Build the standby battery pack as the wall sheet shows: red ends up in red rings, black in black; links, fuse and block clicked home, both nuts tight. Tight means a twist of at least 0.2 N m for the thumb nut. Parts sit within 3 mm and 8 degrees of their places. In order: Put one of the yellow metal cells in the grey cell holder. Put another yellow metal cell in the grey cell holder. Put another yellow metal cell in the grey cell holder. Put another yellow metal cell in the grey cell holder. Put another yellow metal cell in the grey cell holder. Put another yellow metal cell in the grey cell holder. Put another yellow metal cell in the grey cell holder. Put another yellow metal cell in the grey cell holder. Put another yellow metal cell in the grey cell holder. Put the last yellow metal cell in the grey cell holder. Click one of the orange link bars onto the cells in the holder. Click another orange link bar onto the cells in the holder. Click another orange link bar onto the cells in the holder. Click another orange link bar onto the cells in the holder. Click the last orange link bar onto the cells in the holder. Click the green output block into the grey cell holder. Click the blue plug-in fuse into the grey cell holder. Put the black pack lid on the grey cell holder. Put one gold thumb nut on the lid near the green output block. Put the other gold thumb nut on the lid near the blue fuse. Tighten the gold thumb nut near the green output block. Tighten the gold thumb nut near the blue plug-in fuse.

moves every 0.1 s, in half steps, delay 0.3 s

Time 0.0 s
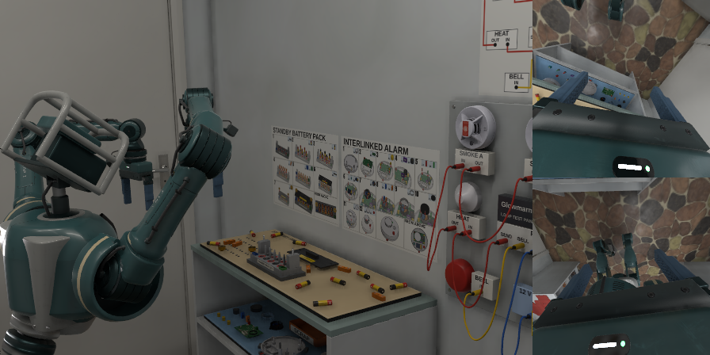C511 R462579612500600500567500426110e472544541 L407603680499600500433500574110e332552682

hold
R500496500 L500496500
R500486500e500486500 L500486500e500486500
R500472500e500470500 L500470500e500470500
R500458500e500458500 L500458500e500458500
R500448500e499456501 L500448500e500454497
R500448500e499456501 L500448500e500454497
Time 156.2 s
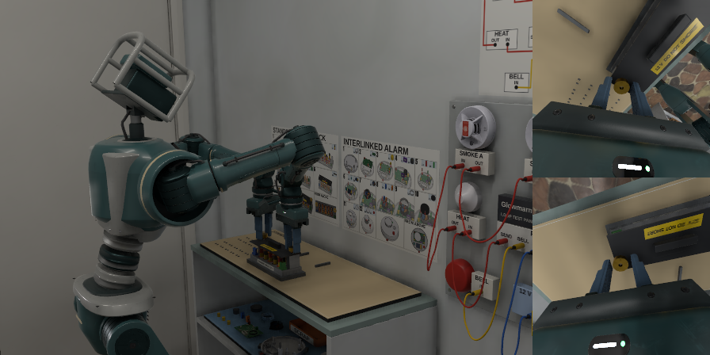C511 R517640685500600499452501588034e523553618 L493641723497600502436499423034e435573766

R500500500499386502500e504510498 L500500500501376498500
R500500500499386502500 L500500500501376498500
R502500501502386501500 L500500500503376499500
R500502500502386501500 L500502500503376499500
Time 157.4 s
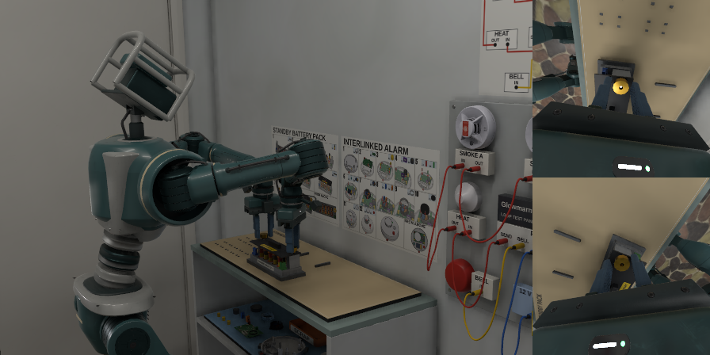C511 R517639685500600499460499408034e525561615 L493641723497600502592502540034e435572766

hold
R500500500500500500466 L500500500500500500466
hold
hold
hold
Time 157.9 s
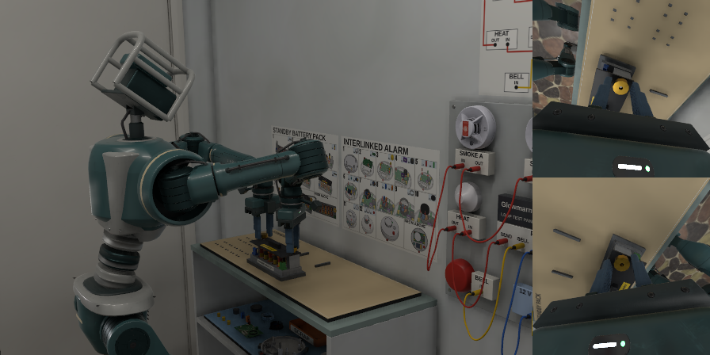C511 R517640685500600499461499408034e525561615 L493641723497600502580501560034e435572766

hold
hold
R501500503500516500500 L500500500500516500500
R501500503500544500500 L500500500499544502500
R502500501500574500500 L500500500499574502500
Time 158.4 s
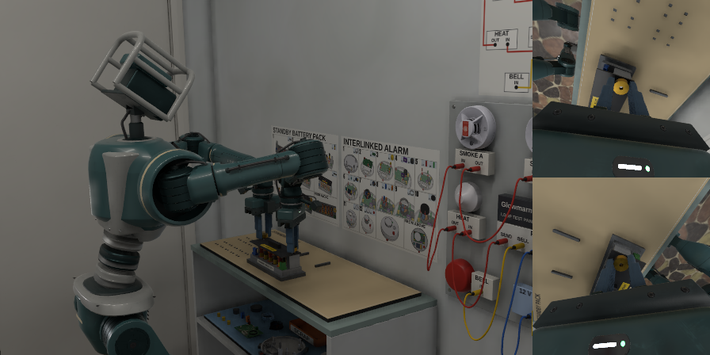C511 R517640685500600499461499408023e525561615 L493641723497600502580501560025e435572766

R502500501501596498500e496486502 L500500500499596502500
R500500500501610498500 L500500500497608501500e500498500
R500500500501614498500 L500500500497612501500
R500500500500614500500 L500500500499614502500
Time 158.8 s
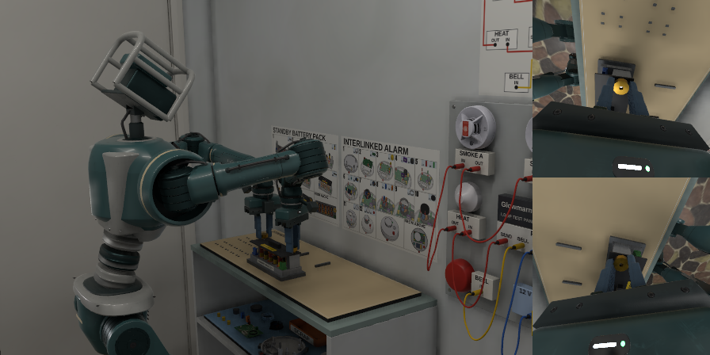C511 R517640685500600498443499418023e525561615 L493641723497600502591502542025e435573766

R499500502498612499500 L500500500499614502500
R499500502498612499500 L500500500499614502500
R500500500501614498500e494484506 L498500499499612502500
R500500500501614498500 L498500499499612502500e500496500
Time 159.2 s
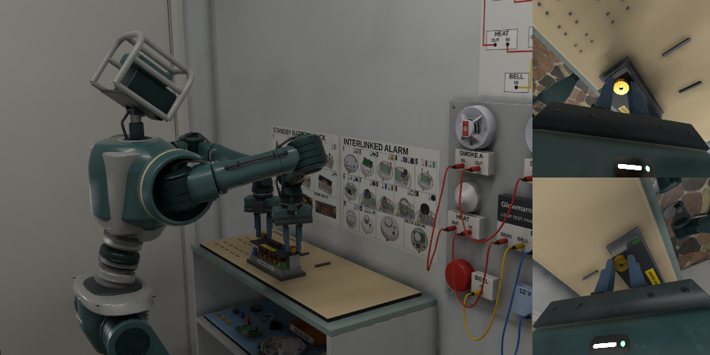C511 R517640685500600499402500481023e524558616 L493641723498600502595503467025e435573766

R500500500500614500500 L499500502499614502500
R500500500498614499500 L499500502498614503500
R499500502498614499500 L499500502499612502500
R499500502498612499500e491480511 L499500502499612502500
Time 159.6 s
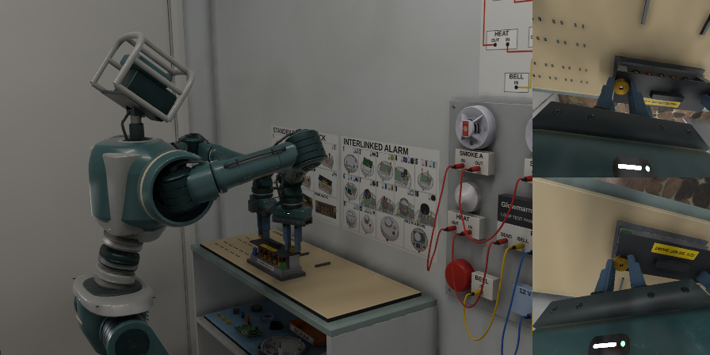C511 R517640685500600499419500558023e523555617 L493641723498600502542502409025e435573766

R500500500498612499500 L499500502499614502500
R500500500498614499500 L499500502499614502500e500498500
R499500502498614499500 L499500502499612502500
R499500502498614499500 L499500502498612503500
